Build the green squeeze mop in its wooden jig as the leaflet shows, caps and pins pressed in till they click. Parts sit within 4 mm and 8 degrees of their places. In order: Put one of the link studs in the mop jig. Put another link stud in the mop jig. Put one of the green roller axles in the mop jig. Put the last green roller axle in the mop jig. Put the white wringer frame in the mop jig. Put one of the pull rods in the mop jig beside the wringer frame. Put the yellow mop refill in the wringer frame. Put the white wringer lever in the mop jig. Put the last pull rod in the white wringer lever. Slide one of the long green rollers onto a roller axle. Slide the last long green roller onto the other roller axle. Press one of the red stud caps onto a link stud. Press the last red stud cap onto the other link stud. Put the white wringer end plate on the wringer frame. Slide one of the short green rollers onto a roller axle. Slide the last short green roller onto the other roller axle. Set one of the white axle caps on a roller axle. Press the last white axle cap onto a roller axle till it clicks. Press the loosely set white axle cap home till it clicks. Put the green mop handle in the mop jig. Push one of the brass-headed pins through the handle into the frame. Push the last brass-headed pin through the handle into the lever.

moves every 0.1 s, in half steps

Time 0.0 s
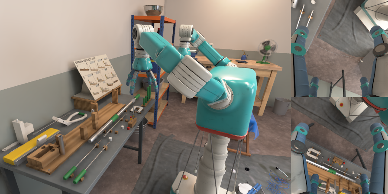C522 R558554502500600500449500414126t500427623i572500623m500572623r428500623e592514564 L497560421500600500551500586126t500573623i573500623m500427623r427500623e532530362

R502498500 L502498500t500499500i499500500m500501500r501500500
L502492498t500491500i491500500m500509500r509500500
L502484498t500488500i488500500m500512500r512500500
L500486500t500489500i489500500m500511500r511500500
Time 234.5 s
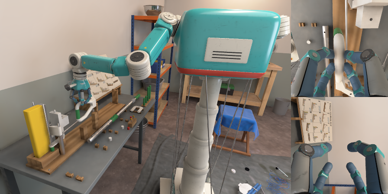C522 R571529550401502512507429570042t500472623i528500623m500528623r472500623e688496548 L423591441495600499412495453022t500517622i518500622m500482622r483500622e494536419

L498510498i469501479m501530479r530501479
L498510498i469501479m501530479r530501479
L500510498i469501479m501530479r530501479
L500510498i469501479m501530479r530501479
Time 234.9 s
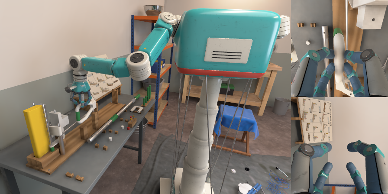C522 R571529550401502512507429570042t500472623i528500623m500528623r472500623e688496548 L423594441495600499412495453022t500517622i518500622m500482622r483500622e494537420

L498510498i469501479m501530479r530501479
L498510498i469501479m501530479r530501479
L498510498i469501479m501530479r530501479
L498508498i469501479m501530479r530502480
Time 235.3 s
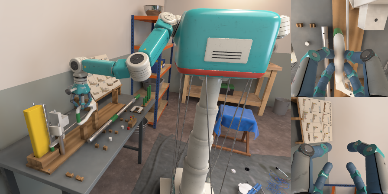C522 R571529550401502512507429570042t500472623i528500623m500528623r472500623e688496548 L423596441495600499412495453022t500517622i518500622m500482622r483500622e494538420

L500508498i469502479m501530479r530502480
L500510498i469502479m501530479r530502479
L498512498i469502479m501530479r530502479
L498510498i469502479m501530479r530502479
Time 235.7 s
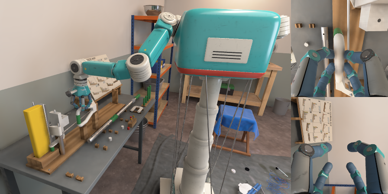C522 R571529550401502512507429570042t500472623i528500623m500528623r472500623e688496548 L423599441495600499412495453022t500517622i518500622m500482622r483500622e495539421

L498508498i469502479m501530479r530502480
L499506496i469502479m501530479r530502480
Li469502479m501530479r530502480
L500498498i469502479m502530479r530502479
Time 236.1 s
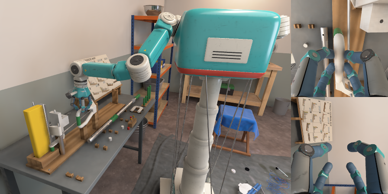C522 R571529550401502512507429570042t500472623i528500623m500528623r472500623e688496548 L423600441495600499412495453022t500517622i518500622m500482622r483500622e495540421

Li469502479m502530479r530502479
Lt500482490i473502483m501527483r527502483
Lt500492496i487501494m501512494r512501494
Lt500501500i501500500m500499500r499500500
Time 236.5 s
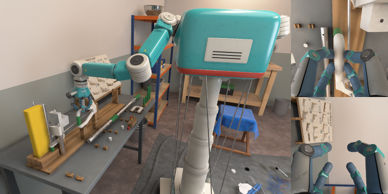C522 R571529550401502512507429570042t500472623i528500623m500528623r472500623e688496548 L424600441495600499412495453023t500518622i518500622m500482622r482500622e495540421

Lt500502500i502500500m500498500r498500500
Lt500503500i502500500m500498500r498500500
Lt500503500i503500500m500497500r497500500
Lt500503500
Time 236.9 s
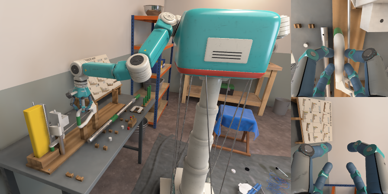C522 R571529550401502512507429570042t500472623i528500623m500528623r472500623e688496548 L424600441495600499412495453029t500521622i521500623m500478623r479500623e495539421

hold
Lt500500499
Lt500501500i502500500m500499500r498500500
L498500498t500502501i502500500m500498500r497500500
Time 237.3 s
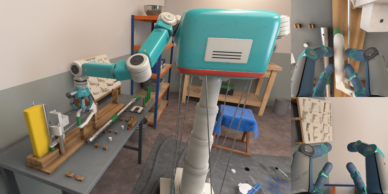C522 R571529550401502512507429570042t500472623i528500623m500528623r472500623e688496548 L424600441495600499412495453033t500523622i523500623m500477623r477500623e495539421

Li502500500
Lt500502501
hold
Li501500500
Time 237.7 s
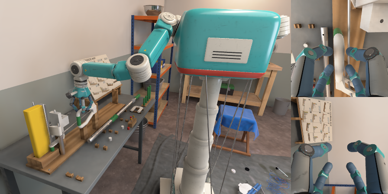C522 R571529550401502512507429570042t500472623i528500623m500528623r472500623e688496548 L423600441495600499412495453037t500525623i525500623m500475623r475500623e495539421

L498498498
L500480498
L500458498
L491440504502500502500e491486494
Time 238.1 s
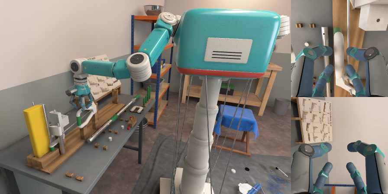C522 R571529550401502512507429570042t500472623i528500623m500528623r472500623e688496548 L424596441495600499412495453037t500525623i526500623m500475623r475500623e495538420

L477432514503500505500e480486500
R497496495 L449444533506500511500
L420460550507502518500
L405472562508502522500
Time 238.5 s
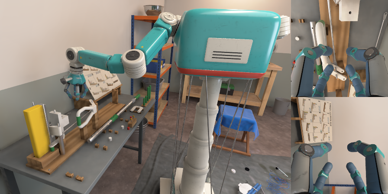C522 R571529549401502512507429570042t500472623i528500623m500528623r472500623e688496548 L413584448487599502412490453037t500525623i526500623m500475623r475500623e487535422

L401474563508500522500
L404472560508500522500
L404472560508502524500e440500560
L406474560508502524500e443500565
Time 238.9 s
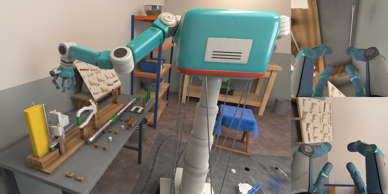C522 R571529549401502512507429570042t500472623i528500623m500528623r472500623e688495548 L391579462470595508414478453037t500525623i526500623m500475623r475500623e474534433

L408474560508500522500e445494565
L415476553507500520500
L424478547505500519500
L434480539505500517500
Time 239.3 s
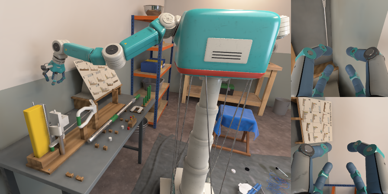C522 R571529550401502512507429570042t500472623i528500623m500528623r472500623e688496548 L372574475457589513418467453037t500525623i526500623m500475623r475500623e464532446

L445484533506500513500
L457488525504502511500
L466490520502500509500
L480492511
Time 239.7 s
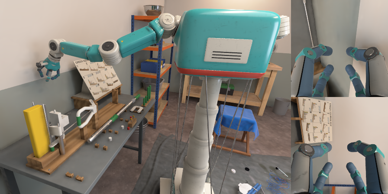C522 R571529550401502512507429570042t500472623i528500623m500528623r472500623e688495548 L362572482449585516421462452037t500525623i526500623m500475623r475500623e458529454

L491496502500500502500
hold
hold
hold
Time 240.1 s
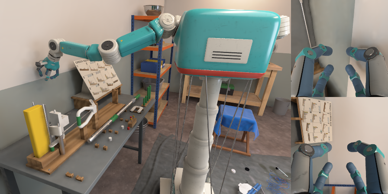C522 R571529549401502512507429570042t500472623i528500623m500528623r472500623e688496548 L361571482449584516421461452037t500525623i526500623m500475623r475500623e458528455

hold
hold
L501500496
hold
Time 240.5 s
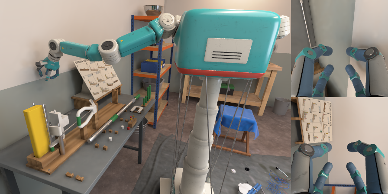C522 R571529550401502512507429570042t500472623i528500623m500528623r472500623e688496548 L361571482449584516421461452037t500525623i526500623m500475623r475500623e458529455

L499500496
hold
hold
hold
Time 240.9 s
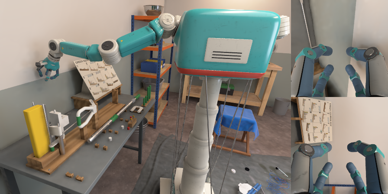C522 R571529550401502512507429570042t500472623i528500623m500528623r472500623e688496548 L361571482449584516421461452037t500525623i526500623m500475623r475500623e458529455

L500498500e494480491
L500498502e490458478
Le486448479
L500500498e486448485
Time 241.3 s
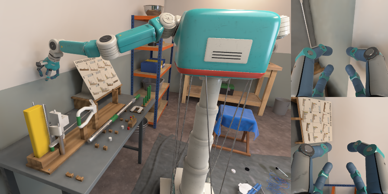C522 R571529549401502512507429570042t500472623i528500623m500528623r472500623e688496548 L361571482448584515422461452037t500525623i526500623m500475623r475500623e457521451

L500500500502502498500e487448492
L500500500e484448499
Le485446503
L500500498e486448508
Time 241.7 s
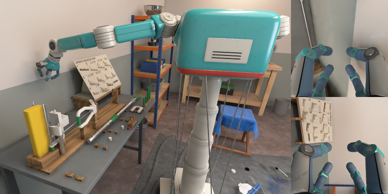C522 R571529550401502512507429570042t500472623i528500623m500528623r472500623e688496548 L361571482449584516421461452037t500525623i526500623m500475623r475500623e454510449

Le485448516
L500500500e484452521
Le488460522
hold
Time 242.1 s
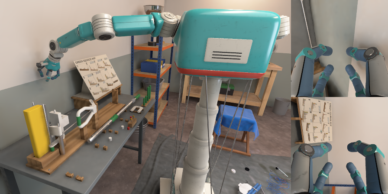C522 R571529550401502512507429570042t500472623i528500623m500528623r472500623e688496548 L361572482449584516421461452037t500525623i526500623m500475623r475500623e452500451

hold
L499500496
hold
hold
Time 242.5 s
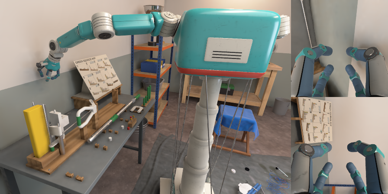C522 R571529550401502512507429570042t500472623i528500623m500528623r472500623e688496548 L361571482449584516421461452037t500525623i526500623m500475623r475500623e452500451

R499500496 L498502498
R499506496e511530496 L498508498e499518504
R499516496e513546494 L498518498e500534500
R499526496e513552494 L498526498e500542500
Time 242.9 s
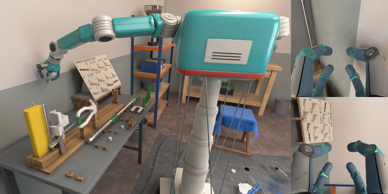C522 R571532550401502512507429570042t500472623i528500623m500528623r472500623e689500548 L361574482449584517421461452037t500525623i526500623m500475623r475500623e452504450

R499532496e511556496 L498534498e499548504
R499540496e509562494 L496542497e499554506
R499546496e509568494 L496546497e499556508
R497540495e507560495 L499542496e499550506
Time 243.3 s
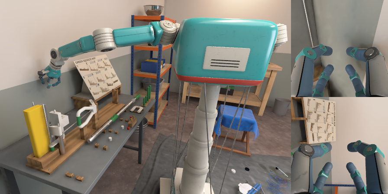C522 R571541550401502512507429570042t500472623i528500623m500528623r472500623e690512547 L361583482449584516421461452037t500525623i526500623m500475623r475500623e453516450

R497532493e505550497 L498534498e499540506
R499528494e505544497 L498530498e497536506
R499530496e507544497 L498532498e497536504
R499536496e505552497 L498538498e499544506
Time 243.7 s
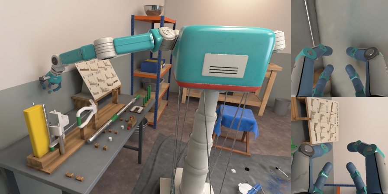C522 R571549550401502512507429570042t500472623i528500623m500528623r472500623e691521547 L361591482449584516421461452037t500525623i526500623m500475623r475500623e453526450

R499534496e505550497 L498536498e499542506
R497532495e505546497 L498534498e499538506
R499528496e504544499 L498530498e497534506
R499532496e504548499 L498534498e499540506
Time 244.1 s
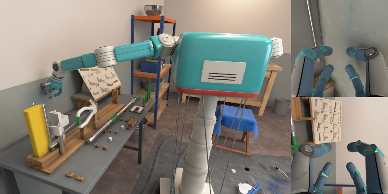C522 R571557550401502512507429570042t500472623i528500623m500528623r472500623e691530547 L361599482449584516421461452037t500525623i526500623m500475623r475500623e454535450

R499536496e505550497 L498536498e499542506
R497532495e504546499 L498534498e499538506
R497532495e504548499 L498536498e499538506
R499534496e504550499 L498538498e499540506
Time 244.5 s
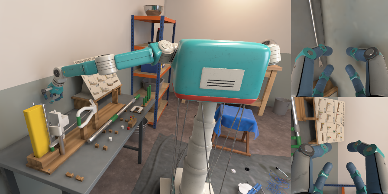C522 R571566550401502512507429570042t500472623i528500623m500528623r472500623e691539547 L361608482449584516421461452037t500525623i526500623m500475623r475500623e454544450

R499538496e506552499 L498540498e499544506
R499538496e504552499 L499540496e499546506
R499538496e504552499 L498540498e499544506
R499540496e504554499 L498540498e499546506
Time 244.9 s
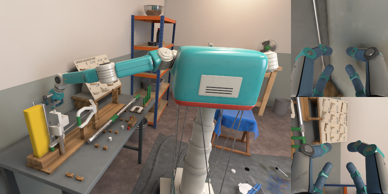C522 R571575549401502512507429570042t500472623i528500623m500528623r472500623e691548547 L361617482449584516421461452037t500525623i526500623m500475623r475500623e454554450

R499542496e504554499 L498542498e499548506
R499538496e504550501 L498540498e499544506
R499538496e504550501 L498540498e499544506
R498540498e504554501 L500542498e501548506
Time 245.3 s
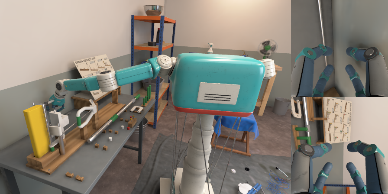C522 R571585549401502512507429570042t500472623i528500623m500528623r472500623e691558548 L361626482449584516421461452037t500525623i526500623m500475623r475500623e455565450

R498536498e504550501 L500540498e501546506
R499530496e504544501 L498534498e499540506
R499522496e504534503 L498526498e499536506
R499514496e504526503 L498516498e499528504
